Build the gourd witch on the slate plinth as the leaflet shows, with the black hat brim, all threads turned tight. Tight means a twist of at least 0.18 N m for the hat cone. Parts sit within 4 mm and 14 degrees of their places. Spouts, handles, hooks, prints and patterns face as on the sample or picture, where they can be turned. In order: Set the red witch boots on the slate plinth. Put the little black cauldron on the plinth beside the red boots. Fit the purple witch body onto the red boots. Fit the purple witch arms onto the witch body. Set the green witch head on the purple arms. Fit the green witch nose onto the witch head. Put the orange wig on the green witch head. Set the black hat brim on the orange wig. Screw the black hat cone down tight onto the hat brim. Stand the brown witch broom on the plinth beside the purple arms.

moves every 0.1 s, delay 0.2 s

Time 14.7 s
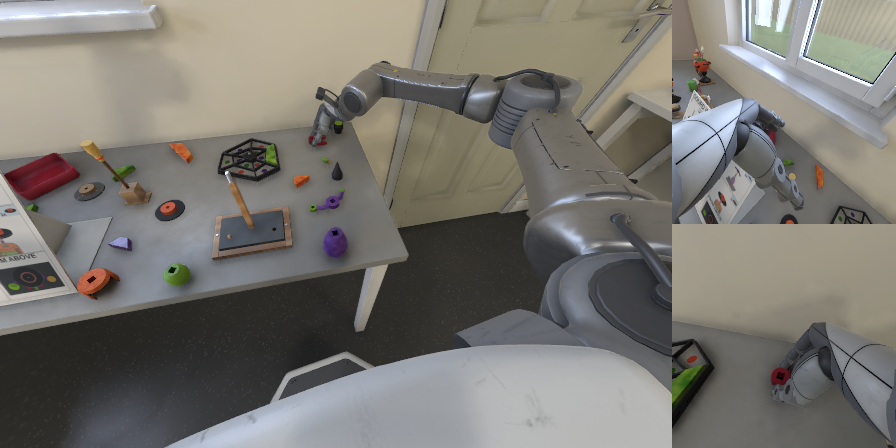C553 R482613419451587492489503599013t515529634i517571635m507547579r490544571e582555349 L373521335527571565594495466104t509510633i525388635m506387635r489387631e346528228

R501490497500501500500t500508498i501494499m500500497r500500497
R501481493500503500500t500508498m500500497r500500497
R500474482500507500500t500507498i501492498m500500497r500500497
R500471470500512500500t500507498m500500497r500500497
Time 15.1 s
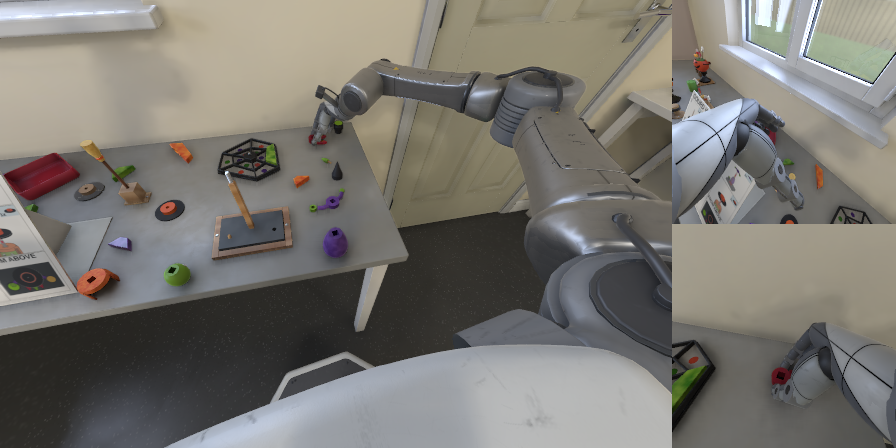C553 R482609417451587492491503599013t515530634i517571635m507547575r490544567e582553349 L373521335527571565594495466104t509510633i525388635m506387635r489387631e346528228

R500473462500516500500t500508498i501491498m500500497r500501497
R500475457500519500500t500511498i501489497m500500497r500501497
R500478455499520500500t501513497i502487496m500500497
R499480455499520499500t501515496i502486496m500501497r499501498
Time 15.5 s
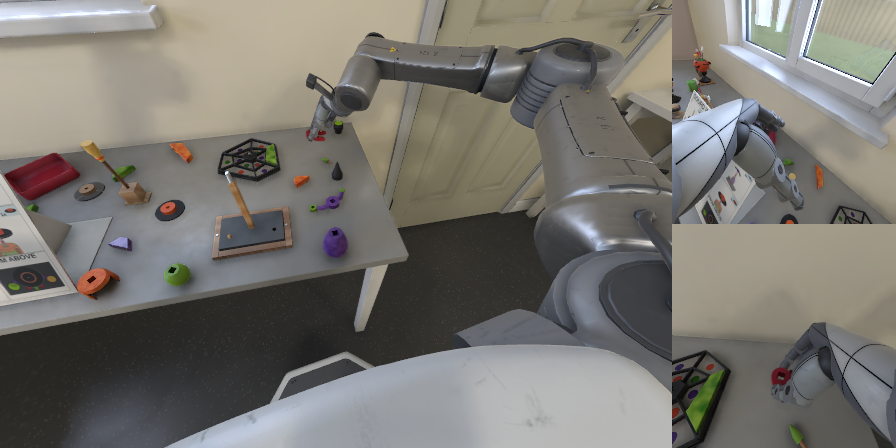C553 R482599404450586503511503599013t515529634i517571635m507547571r490545563e586542348 L373521335527571565594495466104t509510633i525388635m506387635r489387631e346528229

R498481455499520499500t501517495i502484495
R496480455499520499500t501519494i502482494r499501499
R494480456499520499500t501518495r500501499
R492480456500520499500t501518495
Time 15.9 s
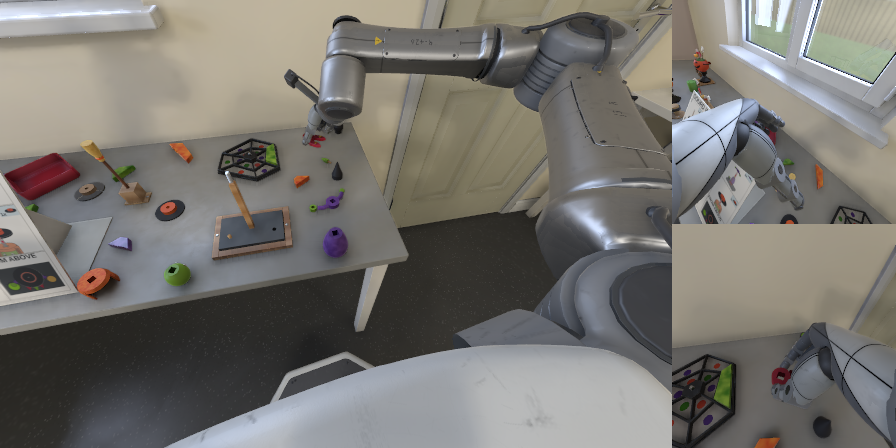C553 R481591387452586517539504592012t515530634i516570635m507548568r489546561e581536349 L373521336527571565594495466104t509510633i525388635m506387635r489387631e346528229

R490481457500520499500t501518495e455484508
R488481458499519499500t501518495e450478505
R485480459499520499500t501518495e444470501
R483480460499520499500t500518495e441464496
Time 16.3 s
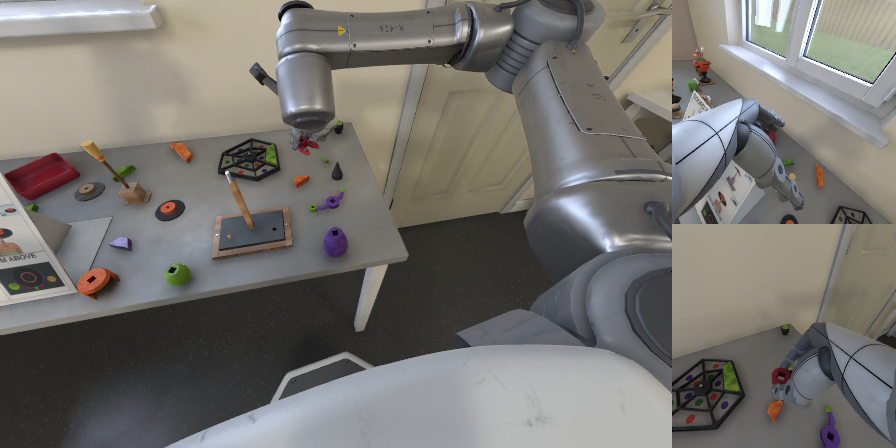C553 R478583371458586529562504578012t515530634i516570635m507548568r489547560e565529352 L373521336527571565594495467104t509510633i525388635m506387635r489387631e346528229

R480480460499520499500t500518495e438462490
R478481461499520499500t500518495e438463485
R476481462499520499500t500518495e438461478
R475480463499520499500t500518495e440459471
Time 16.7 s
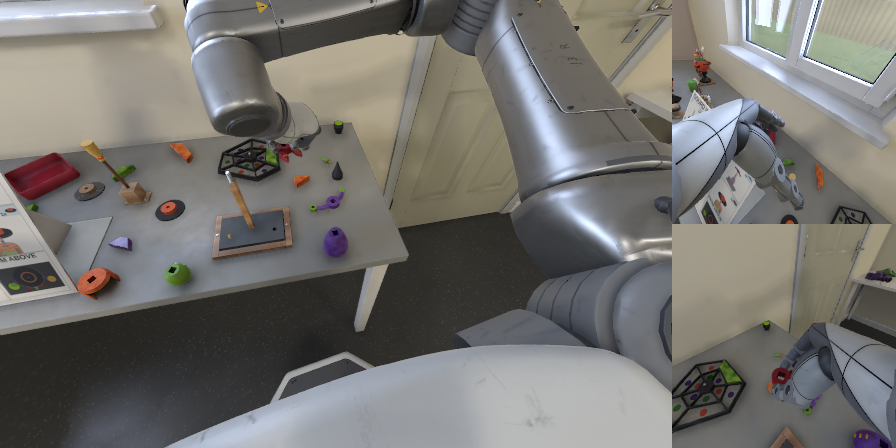C553 R471576357467586538579504561012t515530634i516570635m507548568r489547560e548518350 L374521336527571565594495467104t509510633i525388635m506387635r489387631e347528229

R474480463499520500500t500518495e443459465
R474481464500520500500t500518495e447462460
R475483466500519500500t500518495e452468460
R477487469499517500500t500518495e458477463
